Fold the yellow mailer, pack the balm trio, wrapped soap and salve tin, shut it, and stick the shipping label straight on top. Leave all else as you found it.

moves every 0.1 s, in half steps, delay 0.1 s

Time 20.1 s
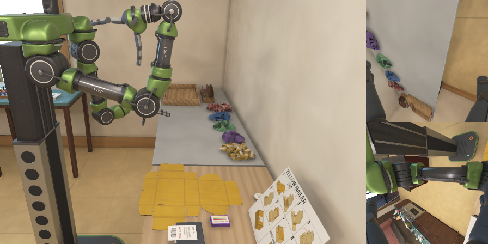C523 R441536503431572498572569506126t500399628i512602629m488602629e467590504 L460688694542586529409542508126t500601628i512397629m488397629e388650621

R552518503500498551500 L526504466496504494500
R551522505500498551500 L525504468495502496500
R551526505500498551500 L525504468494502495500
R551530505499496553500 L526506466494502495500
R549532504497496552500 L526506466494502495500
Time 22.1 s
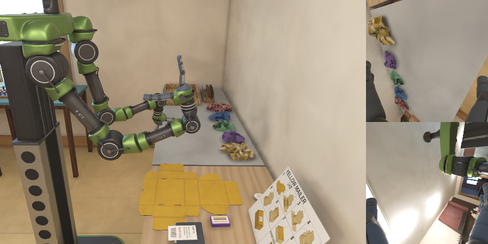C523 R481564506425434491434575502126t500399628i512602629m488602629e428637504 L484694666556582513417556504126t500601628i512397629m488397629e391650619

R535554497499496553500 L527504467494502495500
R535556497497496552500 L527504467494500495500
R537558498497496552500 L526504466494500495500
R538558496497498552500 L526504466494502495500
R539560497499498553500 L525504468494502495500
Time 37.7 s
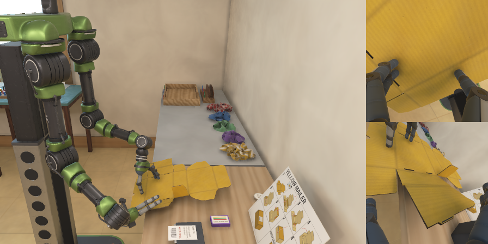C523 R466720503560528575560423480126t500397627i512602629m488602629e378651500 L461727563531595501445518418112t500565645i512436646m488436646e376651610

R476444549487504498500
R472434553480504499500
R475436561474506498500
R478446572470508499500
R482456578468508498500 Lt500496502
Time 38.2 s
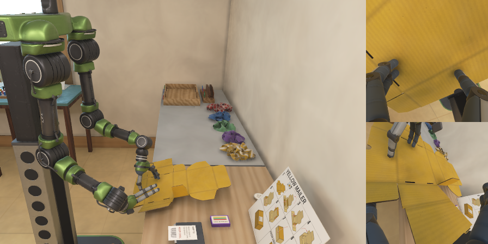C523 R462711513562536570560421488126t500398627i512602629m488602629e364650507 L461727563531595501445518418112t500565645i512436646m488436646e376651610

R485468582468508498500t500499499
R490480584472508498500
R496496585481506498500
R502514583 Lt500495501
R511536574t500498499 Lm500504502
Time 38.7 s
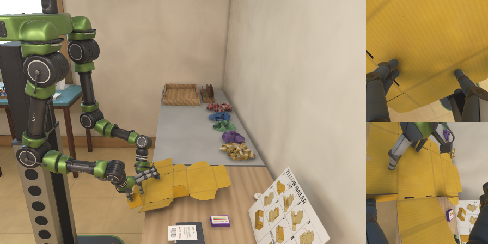C523 R459705530566550557558419503126t500398627i512602629m488602629e349647500 L461727564531595500445518418112t500565646i512436646m488436646e376651610

R518552560500500500500
R517552542
R515540525
R507524512t500501500
Lt500496500
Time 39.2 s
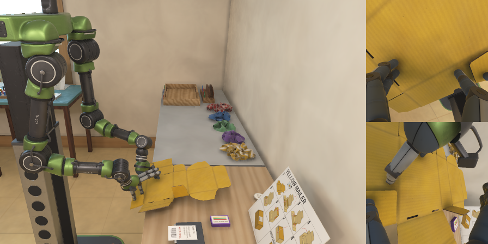C523 R462714541566550556558419504126t500395625i512602629m488602629e354648495 L461727563531595501445519418112t500565646i512436646m488436647e376651610

Rt500502501 Lm500504500
Rt500502501 Lt500497500
hold
Lt500499501
R500488491502506496500t500509506i500490506m500490506 L499500502t500507501i500493501m500496502
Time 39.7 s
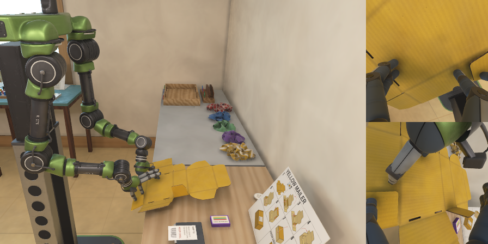C523 R462715542565551556559420505126t500399628i512602629m488602629e355648495 L461727564532595502446520418110t500563646i512436646m488436646e376651610

R493464474504514495500t500513509i500487508m500487508 L497494501t500515498i500485497m500489499
R483442456507522495500t500513509i500487508m500487508 L495488502t500529488i500478491m500473490
R477428447509526495500t500512508i500488508m500488508 L493482501t500537478i500474486m500466482
R473424442509528495500t500512508i500488508m500488508 L491478500t500535473i500475485m500471482
R471422441509528495500t500511507i500488508m500488508 L489478499t500521481i500483489m500484489
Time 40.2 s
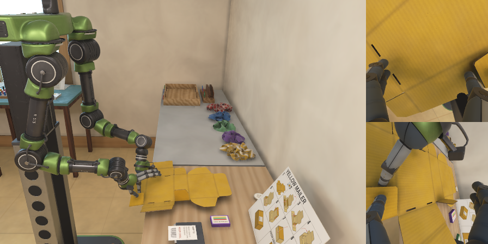C523 R461708536571549550558419496126t500413638i512588638m488588638e348646496 L461726564531595501445519418126t500590637i512414640m488413640e375651610

R474436456506528501500t500510505i500488506m500488506 L496466518t500503497
R482460482506526510500t500511503i500488504m500488504 L506448552t500495505
R490484506505526518500t500510501i500489502m500489502 L520440574501504494500t500495505
R495498520505526522500t500513501i500488501m500488501 L533448574499514484500t500496503m500501500
R496500522504526524500t500504501i500496501m500496501 L540462560499522475500
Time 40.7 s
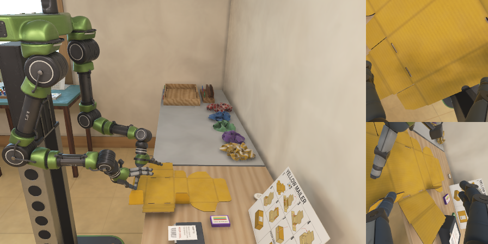C523 R456696528578550538559422481123t500430645i512570646m488570646e338642496 L461718570532595501445520419126t500605625i512398629m488397628e372651611

R495500524504526524500t500513503i500489502m500489502 L545472549499528470500
R494500522503524526500t500502500i500498500m500498500 L546476542499530466500t500501499
R495500524503524526500t500511501i500491501m500491501 L547476541499530466500
R495500524506524525500t500497498i500501499m500501499 L547476541498530463500m500499499
R495502524506526525500t500504500i500496500m500496500 L548476539498532463500
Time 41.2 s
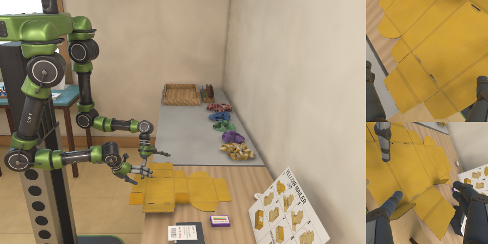C523 R455697533574563525567434467101t500441647i512560648m488560648e343644490 L471711581550586492436531430126t500601628i512398629m488399629e369651611

R496502522506526525500t500515500i500488500m500488500 L548478539498532463500
R496502522503524526500t500497499i500502499m500502499 L550478540497532465500
R496500522503524526500i500505499m500505499 L549478542497530465500
R496500522503524526500 L549478542497530465500
R496500522505526527500 L548478539498530463500
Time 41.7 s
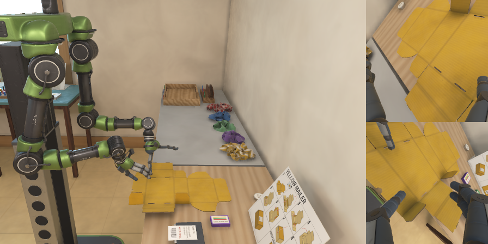C523 R454698537565575514571448452096t500444646i512557647m488557647e351647489 L482706589567570476431546445126t500602628i512398629m488399629e371651610

R495502524505526527500 L550476540500532464500
R496502522506526525500 L550478540499532466500
R496502522504524524500 L549478542499532466500
R496502522504524524500 L549478542497530465500
R496500522503524526500 L549476542498530463500
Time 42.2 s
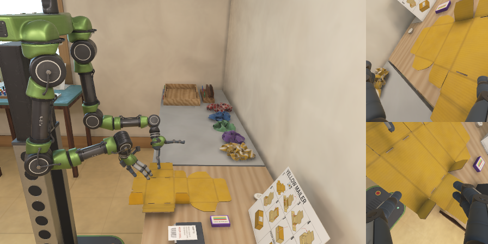C523 R454698542551586506569463437104t500439646i512560647m488560647e359649491 L493701597575552458434563460126t500602628i512398629m488399629e379651611

R494500522505526527500 L550476540498530463500
R496500522506526525500 L550478540497532465500
R500514518505522522500 L550478540497532465500
R509538509504514515500 L551476541497532465500
R519564502502508510500 L551476541499532466500
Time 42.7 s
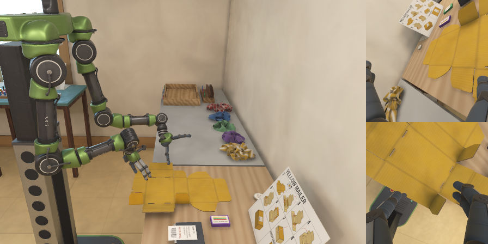C523 R453699547536593500561477425104t500439646i512560647m488560647e367651494 L504696605574531440444578472126t500602628i512398629m488399629e392650616

R523582498 L551476541499530466500
R527592500 L547502532499526470500
R530596503 L543550521
R527586504 L531570509
R521564503 L517554502
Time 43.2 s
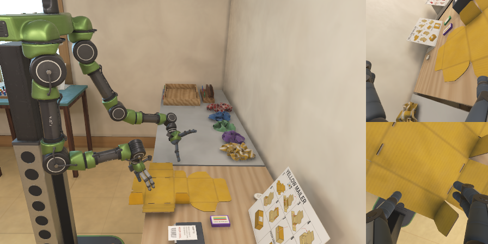C523 R458716547531595500560480422104t500439646i512560647m488560647e373651497 L514695612565514425458589480126t500602628i512398629m488399629e410643625

R513544502
R507532499 L496506498
R504524497 L494496484
R504516497 L492492458
Rt500501500 L489478441
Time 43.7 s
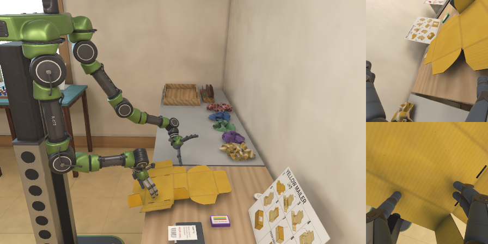C523 R461726548531595500560481422104t500438645i512560647m488560647e377651499 L516702612565514425459589481126t500602628i512398629m488399629e416640627

R501506498 L482456445502498501500
L478438454505494498500
L475430455509490495500
Rt500501501 L474434443512486493500
L476440435516484490500
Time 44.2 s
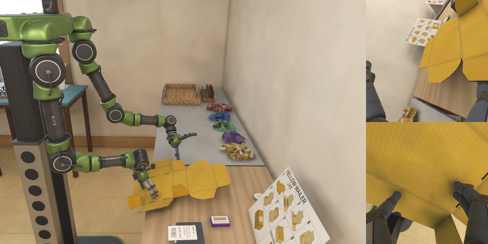C523 R461727548531595501560481422105t500439645i512560647m488561646e378651500 L513693602567516427460590483126t500602628i512398629m488399629e404646620

Rt500501501 L480452426516482490500t500502498
L486466420514484489500
Rm500499501 L492484416511486492500
L498502417t500503498
L506524423
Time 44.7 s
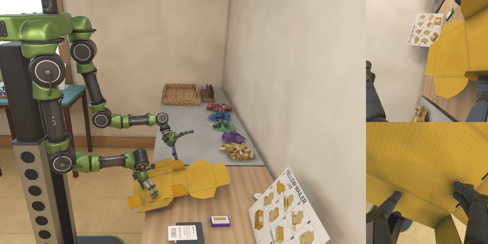C523 R461727548531595500560481422105t500438646i512560647m488560646e378651500 L510685587575520437467594490126t500602627i512398629m488399629e389650612

Rm500499500 L512546435
Rt500502501 L515554452
L512548470t500499500
L501514494499500497500
L484464519497502496500t500499500
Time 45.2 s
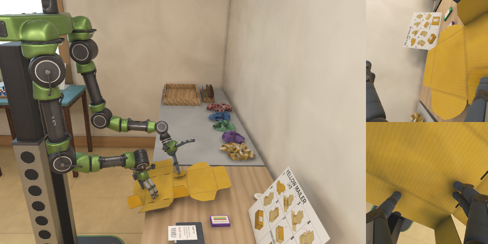C523 R462727548531595501560482422105t500438646i512560647m488560647e378651500 L512693574577519439468594490126t500605625i512398629m488399629e390650610

Rt500503500 L469424541495504496500t500499500
Rm500501500 L462404555495506496500
L461420570492510498500t500503498
L466452592485516504500t500504497
Rt500503501 L470486612480522508500
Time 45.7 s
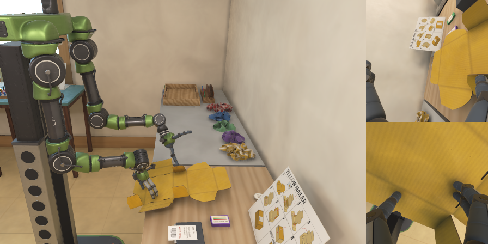C523 R461727548531595501560481422104t500439645i512560647m488560647e378651500 L507680582575516436470595488126t500600629i512398629m488399629e385651611

L472506622478522509500
L474522623483518507500
L474538618
L473550614
L473556611
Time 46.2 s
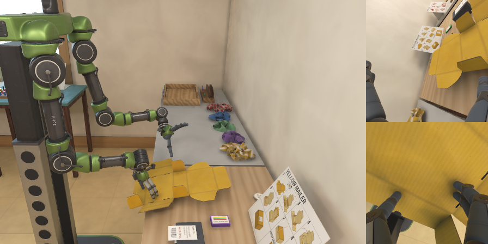C523 R461727548531595501560481422104t500439645i512560647m488560647e378651500 L501681606565511425463591481126t500603626i512398629m488399629e392650617

Rm500499500 L473558609
L473560609
L481570593
L494588564
L502584532
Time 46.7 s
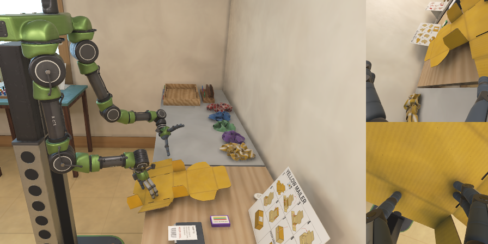C523 R461727548531595501560481422104t500439645i512560647m488560646e378651500 L496694629565511425463591481126t500603626i512398629m488399629e399647627

L504556511
Rt500503502m500499501
hold
hold
hold
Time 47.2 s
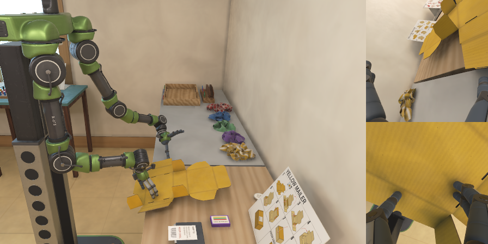C523 R461727548531595501560481422104t500439646i512560647m488560647e378651500 L496705633565511425463591481126t500603626i512398629m488399629e405644633

Rt500503500i500497500m500497500
Rt500508501i500493501m500493501
Rt500514501i500489501m500488501 L501498498
L501500498
Rt500510501i500497501m500494501
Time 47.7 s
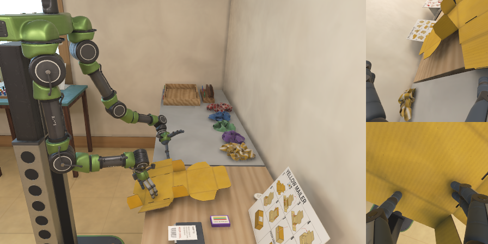C523 R461727548531595501560481422097t500440646i512553647m488557647e378651500 L496705633565511425462591481126t500603626i512398629m488399629e405644633

Rt500506501i500503500m500499501
Rt500503501i500505500m500501501
Rt500501500i500505499m500502500
Ri500504499
Rt500499500i500504499m500504499 L501498494
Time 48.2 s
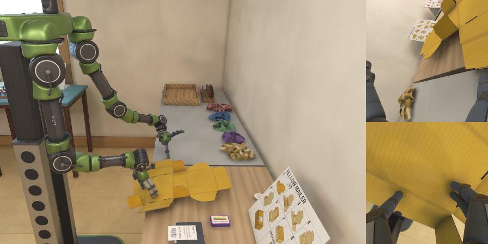C523 R461727548531595501560481422096t500442646i512555647m488554648e378651500 L497705633565511425462591481126t500603626i512398629m488399629e405644633

L500492473499500502500
L498484450
L489458441
Rt500499500i500501500m500503500 L477432447
L468414451
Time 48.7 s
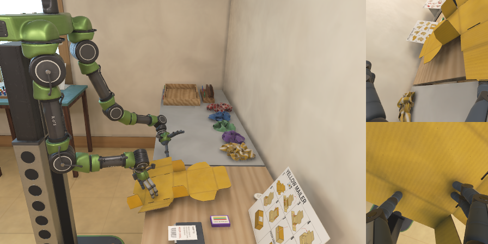C523 R461727548531595501560481422099t500441646i512558647m488556647e378651500 L496701626565512425461590481126t500603626i512398629m488399629e402646628

L459412451
Rm500503500 L447424450
L433440445
L423452443
L420458441t500499501
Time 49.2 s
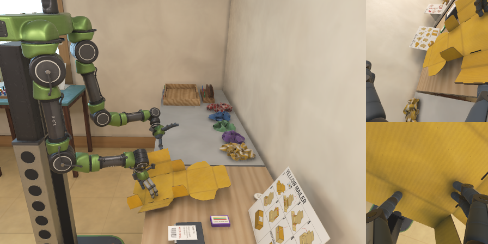C523 R461727548531595500560481422100t500440645i512559647m488556647e378651500 L486686616565513425461590481126t500603626i512398629m488399629e386651617

L417466437
L419476434
L419482429
L419488434
L413508464
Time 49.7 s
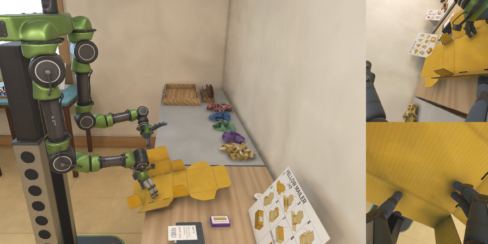C523 R461727548531595500560481422100t500440645i512559647m488556647e378651500 L469680603565512425462590481126t500603627i512398629m488399629e367651606

L411534504
L426560529497500505500t500500499
L451576536497498514500
L487592536498494526500t500501499
L516602535500492536500
